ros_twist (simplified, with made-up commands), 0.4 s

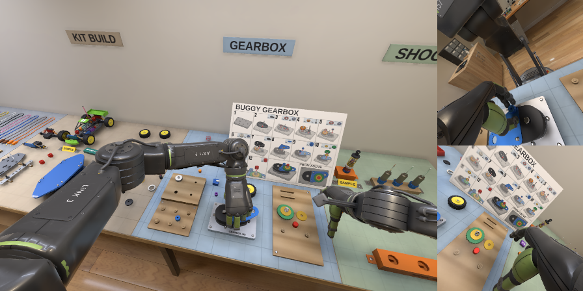R 459 -233 112, -1 -1 -100, 100 -1 -1, 96, tips 15 -13 123, 24 105 124, 6 106 125, -10 40 66, -21 39 59. L 417 39 64, 1 -2 -100, 97 26 0, 24, tips 15 -28 124, 24 -66 125, 6 -67 125, -10 -41 64, -22 -40 58. Base. Camera 107 16 628, 74 16 -65, 21 -98 0

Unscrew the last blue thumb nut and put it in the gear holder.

right_twist: {linear: {x: 0.000, y: -0.001, z: 0.000}, angular: {x: 0.00, y: 0.00, z: 0.00}}
right_gripper: {position: 0.096}
right_thumb: {thumb_x: 0.000, thumb_y: 0.000, thumb_z: 0.000}
right_index: {index_x: 0.000, index_y: 0.000, index_z: 0.000}
right_middle: {middle_x: 0.000, middle_y: 0.000, middle_z: 0.000}
right_ring: {ring_x: 0.000, ring_y: 0.000, ring_z: 0.000}
right_little: {little_x: 0.000, little_y: 0.000, little_z: 0.000}
left_twist: {linear: {x: -0.002, y: -0.003, z: 0.000}, angular: {x: 0.00, y: -0.03, z: -2.17}}
left_gripper: {position: 0.024}
left_thumb: {thumb_x: 0.000, thumb_y: 0.000, thumb_z: 0.000}
left_index: {index_x: -0.003, index_y: 0.000, index_z: 0.000}
left_middle: {middle_x: 0.000, middle_y: 0.000, middle_z: 0.000}
left_ring: {ring_x: 0.000, ring_y: 0.000, ring_z: 0.006}
left_little: {little_x: 0.002, little_y: 0.001, little_z: 0.001}
cmd_vel: {linear: {x: 0.000, y: 0.000}, angular: {z: 0.000}}
